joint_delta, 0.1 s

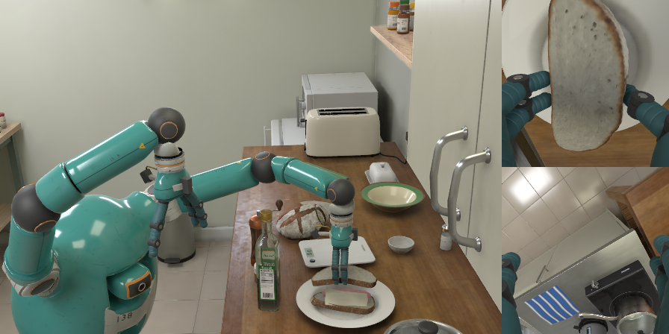R joints 159 55 -98 66 133 -114 -42, 451 -142 1301, 0 0 -100, 0 100 0, 126, tips 0 -75 146, 12 74 147, -12 74 147. L joints 115 71 -88 70 -72 86 131, 606 333 1001, 6 -7 -100, -31 95 -8, 64, tips 0 42 145, 12 -40 144, -12 -39 143. Torso joints 430. Base. Camera 1199 -971 1867, -52 77 -36, 84 54 -4

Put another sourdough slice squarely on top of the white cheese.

R501501500501500500501500 L467491499496502476495497t500498500i500501500m500502500 B500500500
